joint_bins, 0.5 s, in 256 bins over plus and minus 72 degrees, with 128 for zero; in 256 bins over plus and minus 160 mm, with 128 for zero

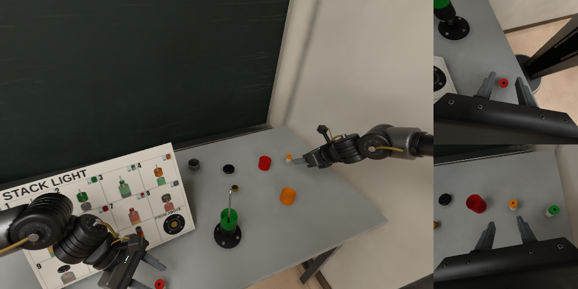R joints 90 73 -120 95 -20 -7 94, 578 -508 87, 62 16 -77, 25 -97 0, 46. L joints 67 36 -89 120 -57 3 48, 331 72 73, -32 -56 -77, -87 50 0, 43. Torso joints 755. Base. Head -17 41. Camera 131 -25 659, 72 -22 -66, -29 -96 0

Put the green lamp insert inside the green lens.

124 119 129 104 126 122 153 100 128 128 128 128 128 128 128 101 129 128 128 128 128 128
